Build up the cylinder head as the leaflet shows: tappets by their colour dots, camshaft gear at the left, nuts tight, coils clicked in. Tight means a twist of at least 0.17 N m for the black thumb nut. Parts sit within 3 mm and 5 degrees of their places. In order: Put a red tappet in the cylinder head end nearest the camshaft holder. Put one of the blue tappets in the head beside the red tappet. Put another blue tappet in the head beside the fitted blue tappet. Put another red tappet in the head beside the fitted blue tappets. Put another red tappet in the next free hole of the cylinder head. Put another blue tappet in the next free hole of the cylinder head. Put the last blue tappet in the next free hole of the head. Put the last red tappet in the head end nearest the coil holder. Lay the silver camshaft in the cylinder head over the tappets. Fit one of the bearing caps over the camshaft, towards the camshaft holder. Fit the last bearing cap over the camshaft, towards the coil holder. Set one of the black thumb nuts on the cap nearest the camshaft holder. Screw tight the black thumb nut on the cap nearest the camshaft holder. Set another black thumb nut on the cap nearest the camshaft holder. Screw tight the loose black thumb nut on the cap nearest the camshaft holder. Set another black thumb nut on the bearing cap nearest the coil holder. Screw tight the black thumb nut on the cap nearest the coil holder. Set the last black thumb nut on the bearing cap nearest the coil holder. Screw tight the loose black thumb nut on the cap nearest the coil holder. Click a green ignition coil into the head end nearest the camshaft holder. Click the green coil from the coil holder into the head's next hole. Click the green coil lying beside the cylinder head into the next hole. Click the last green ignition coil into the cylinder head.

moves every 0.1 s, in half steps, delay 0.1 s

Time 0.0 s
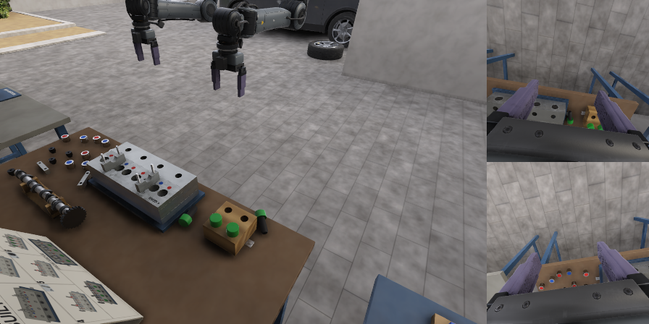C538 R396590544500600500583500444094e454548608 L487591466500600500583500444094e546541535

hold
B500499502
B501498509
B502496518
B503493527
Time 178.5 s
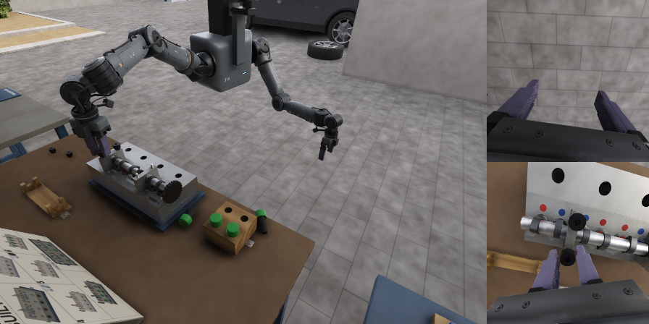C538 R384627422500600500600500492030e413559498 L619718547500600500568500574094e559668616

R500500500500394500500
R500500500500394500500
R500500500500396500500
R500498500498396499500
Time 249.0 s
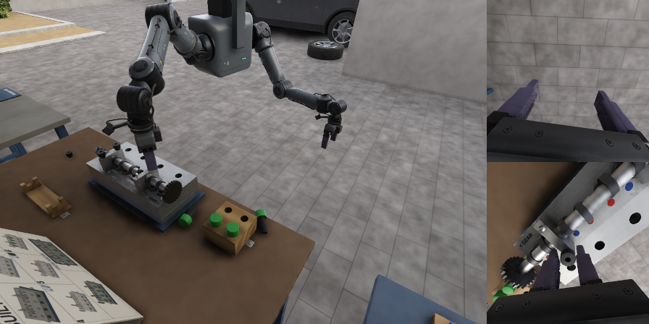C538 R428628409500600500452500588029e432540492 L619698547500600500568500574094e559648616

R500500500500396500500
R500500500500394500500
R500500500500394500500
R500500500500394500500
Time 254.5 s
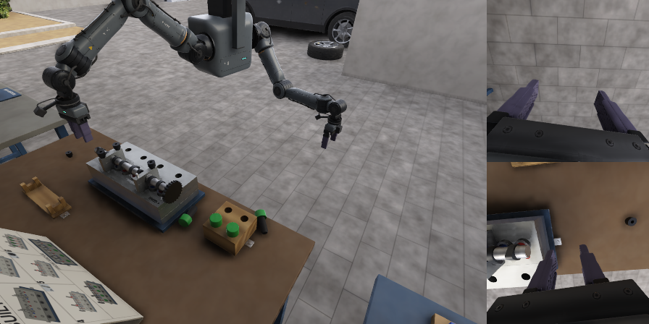C538 R353632451500600500411500546040e400529512 L619698547500600500568500574094e559648616

R422550546500476500500
R422550546500476500500
R420548545500476500500
R423548544500476500500
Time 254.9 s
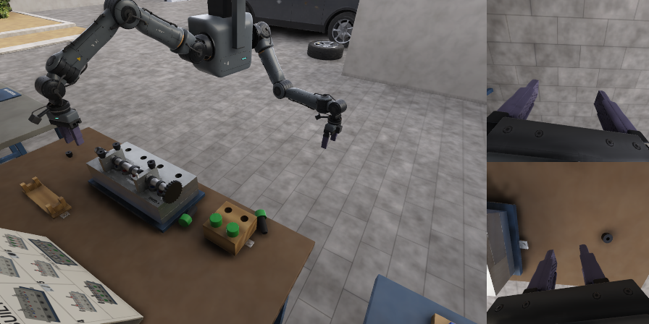C538 R335643461500600500404500528040e391538512 L619698547500600500568500574094e559648616

R427550542499478502500
R436550537499480502500
R456546524500486500500
R479538511500494500500
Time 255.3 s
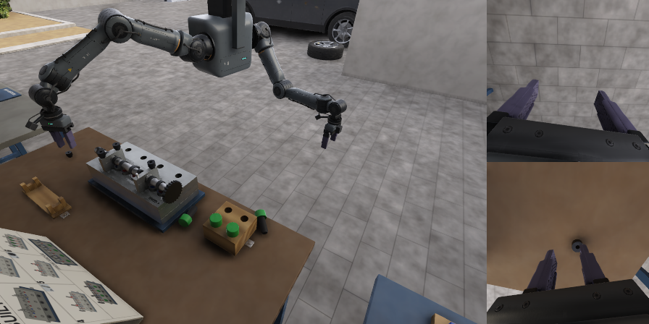C538 R319654471500600500401500510040e381550514 L619698547500600500568500574094e559648616

R492522504500498503500
hold
R500500500500500500500
hold
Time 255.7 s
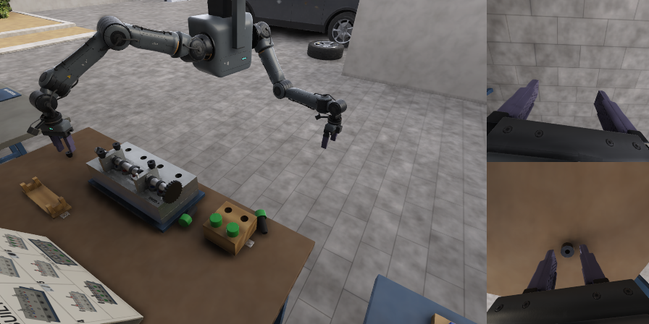C538 R317660472500600500400500507040e379555513 L619698547500600500568500574094e559648616

hold
R501512498
R501522498
R501524498
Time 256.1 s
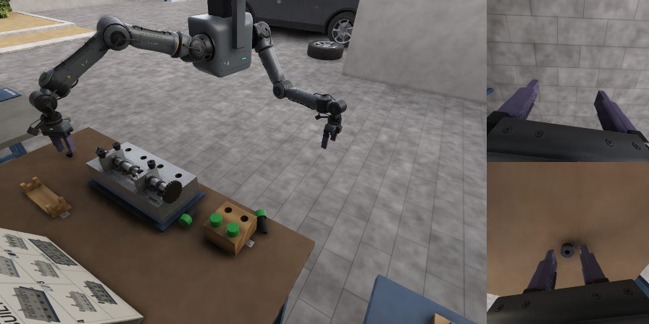C538 R317660472500600500400500507040e379555513 L619698547500600500568500574094e559648616

R500522500
R500514500
hold
hold
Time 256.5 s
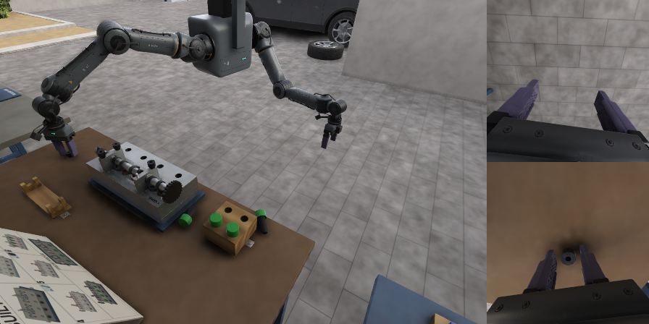C538 R317665472500600500400500507040e378558513 L619698547500600500568500574094e559648616

R500500500500500500460
hold
hold
hold
hold
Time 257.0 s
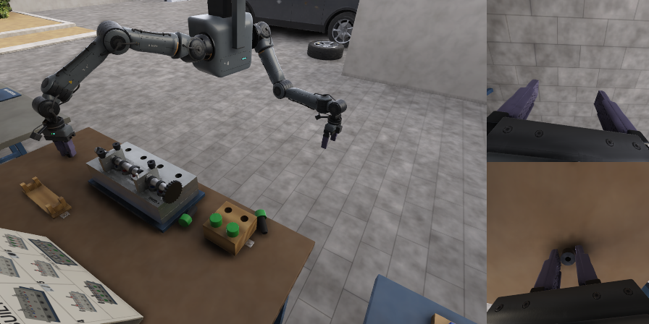C538 R317665472500600500400500507023e378558513 L619698547500600500568500574094e559648616

hold
R500488500
R500470500
R500446500
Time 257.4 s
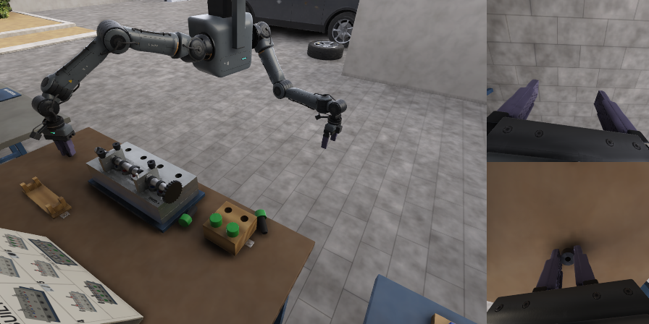C538 R317663472500600500400500507023e378558513 L619698547500600500568500574094e559648616

R500428500
R500414500
R500408500
R500406500
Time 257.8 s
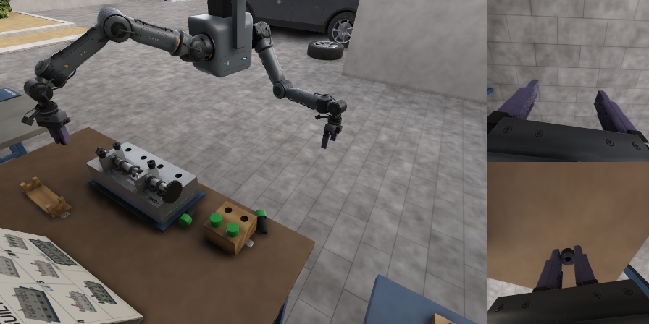C538 R317647472500600500400500507023e381548515 L619698547500600500568500574094e559648616

R499406502
R500410500
R500418500
R500432500
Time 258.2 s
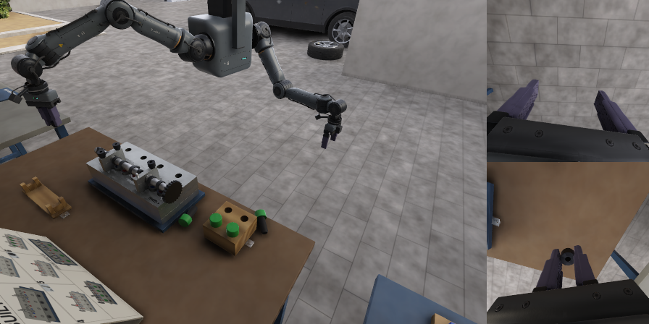C538 R317626472500600500400500507023e385538519 L619698547500600500568500574094e559648616

R500450500
R500470500
R500488500
hold
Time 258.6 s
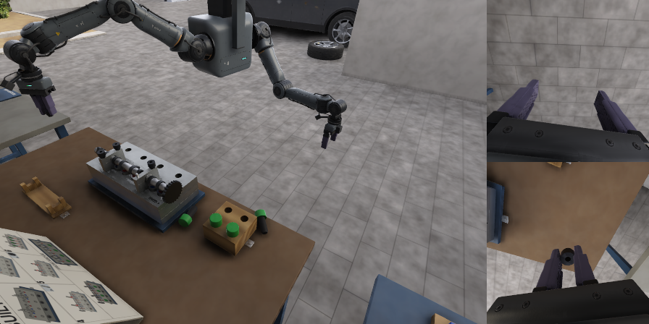C538 R317617472500600500400500507023e386533522 L619698547500600500568500574094e559648616

R500500500
hold
B502500500
B507501500
B515502500
B523504500
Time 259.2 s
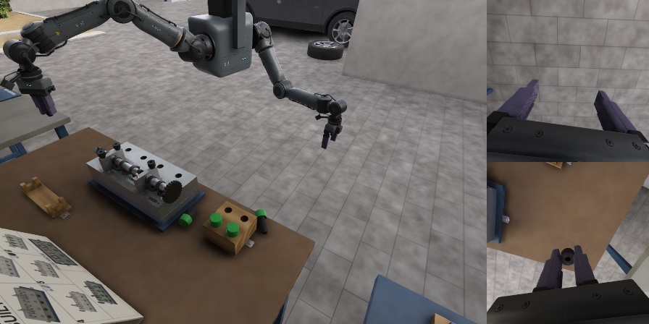C538 R317616472500600500400500507023e387533521 L619699547500600500568500574094e560648615

B531505500
B538506500
B544506500
B550507500
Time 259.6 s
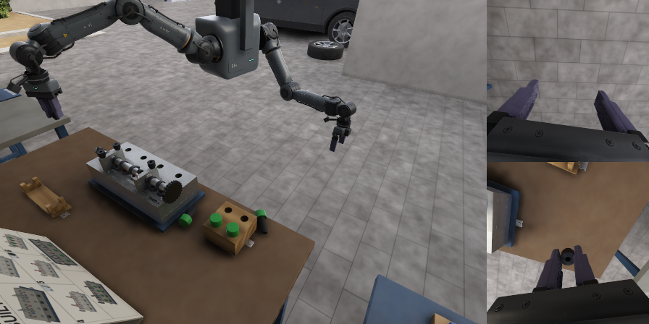C538 R328617464500600500400500507023e398533514 L630699540500600500568500574094e571648608

B555508500
B559509500
B563510500
B566510500
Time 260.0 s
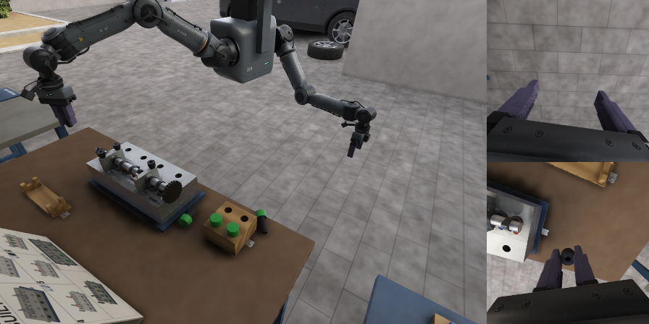C538 R349617450500600500400500507023e418533500 L651698526500600500568500574094e591648594

B567510500
B568511500
B568511500
B568510500
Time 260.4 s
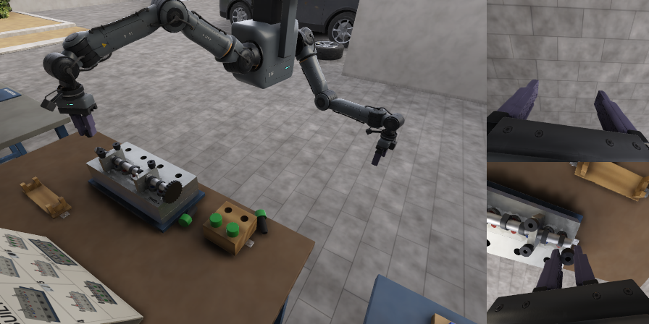C538 R374616433500600500400500507023e443533483 L676698509500600500568500574094e616648577

B566510500
B563509500
B559509500
B555508501
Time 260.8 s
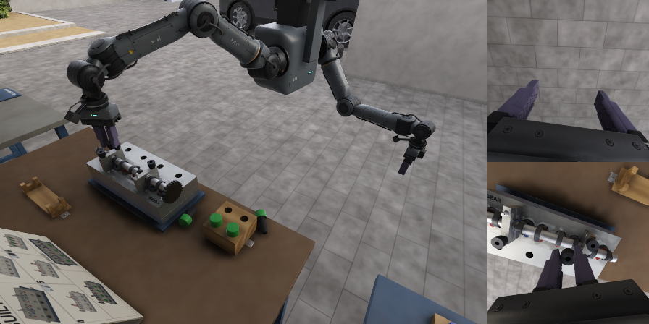C538 R399617417500600500400500507023e468533467 L701698492500600500568500574094e641648560

B550508501
B544507500
B537506499
B530504500
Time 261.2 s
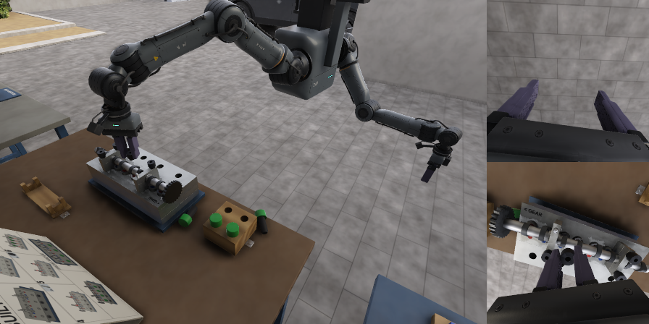C538 R418617404500600500400500507023e487533454 L720698479500600500568500574094e660648548

B523503500
B516502500
B508501500
hold
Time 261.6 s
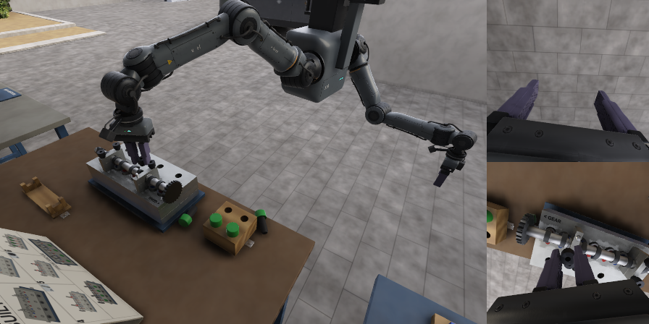C538 R427617398500600500400500507023e496533447 L729698473500600500568500574094e669648541

hold
hold
hold
R498502499
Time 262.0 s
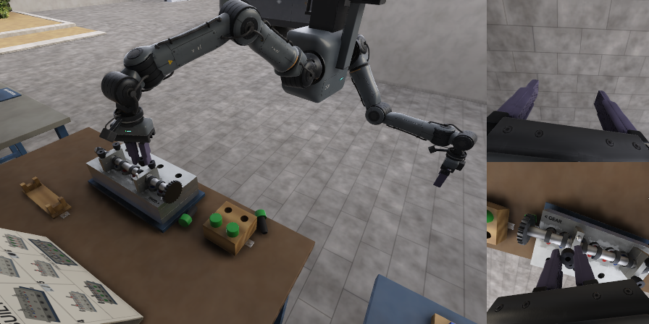C538 R427617398500600500400500507023e496533447 L729699473500600500568500574094e669648541

R481508498
R464516498
R467526497
R480530497
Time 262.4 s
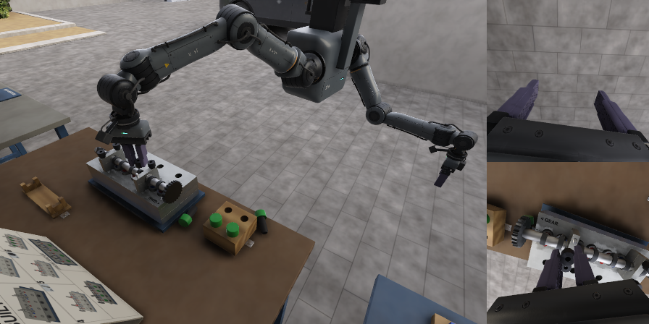C538 R423618397500600500400500507023e493538447 L729698473500600500568500574094e669648541

R493520500
hold
hold
R498498499
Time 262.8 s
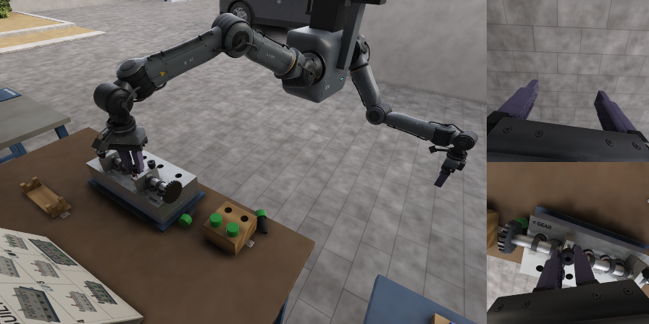C538 R421623397500600500400500507023e491541446 L729698473500600500568500574094e669648541

hold
R500502500
R500506500
R500514500
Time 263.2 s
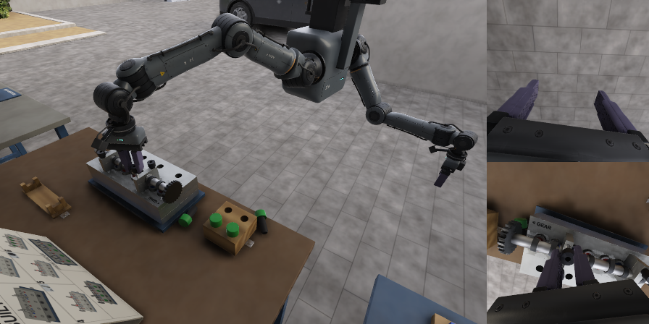C538 R420623397500600500400500507023e491542446 L729698473500600500568500574094e669648541

R500518500
R500518500
R500512500
hold
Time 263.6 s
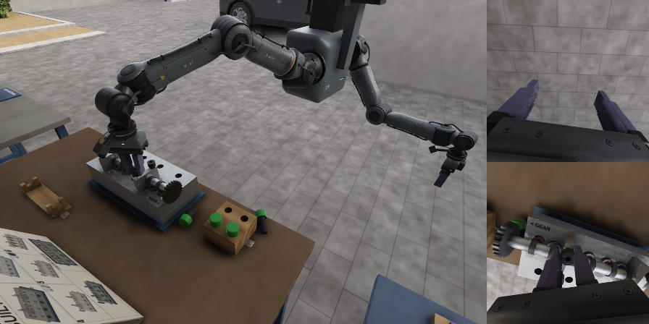C538 R420626397500600500400500507023e490543446 L729698473500600500568500574094e669648541

hold
R500504500502546501500
R500504500502592501500
R500504500500608500500
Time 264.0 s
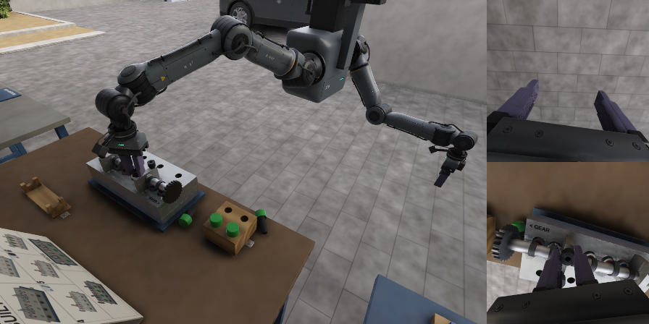C538 R420626397500600500402500521023e490543446 L729698473500600500568500574094e669648541

R500504500500610500500
R502504501500610500500
R503504500500610500500
R501504498500612500500
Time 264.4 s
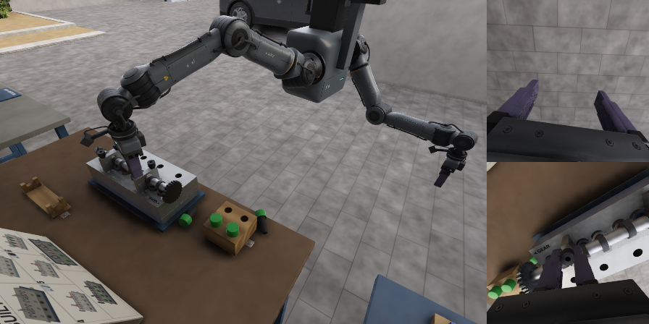C538 R420626397500600500449500586023e489542448 L729698473500600500568500574094e669648541

R501504498500612500500
R501504498500610500500
R501504498500610500500
R501504498500610500500
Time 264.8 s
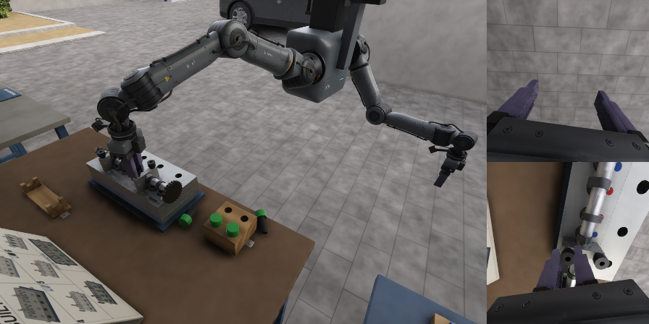C538 R420627397500600500530500596023e488545448 L729698473500600500568500574094e669648541

R501504498500610500500
R501504498500610500500
R501504498500610500500
R501504498500610500500e495530486
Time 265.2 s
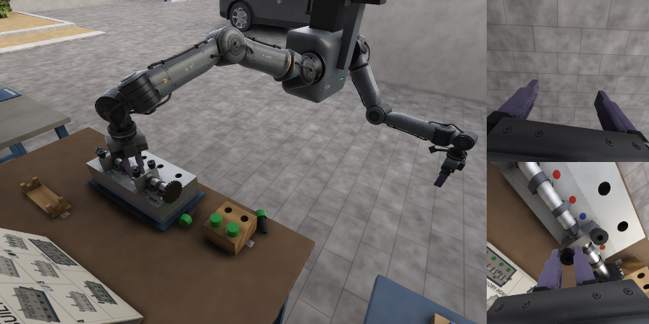C538 R420627397500600500591500542023e486550446 L729698473500600500568500574094e669648541

R501504498500610500500
R500504497500610500500
R500504497500610500500e503532480
R500504497500610500500e502514491
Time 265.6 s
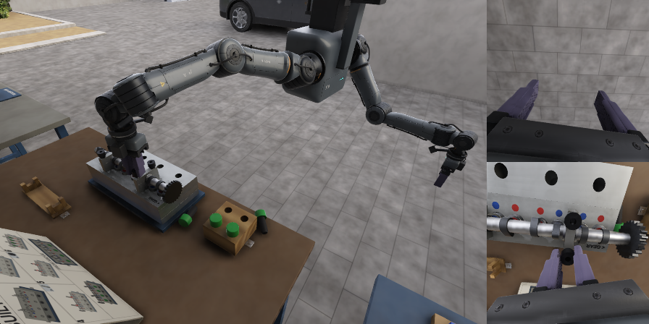C538 R421627397500600500592500462023e486557442 L729698473500600500568500574094e669648541

R500504497500610500500e501508496
R498504499500610500500e501508496
R498504499502610501510
R498504499502610501507
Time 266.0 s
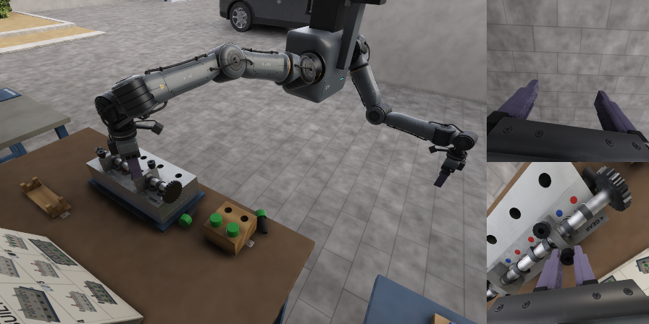C538 R421627397501600500534500406023e486559441 L729698473500600500568500574094e669648541

R498504499499604502500
R500504500499564502500
R500500500500522500500
hold
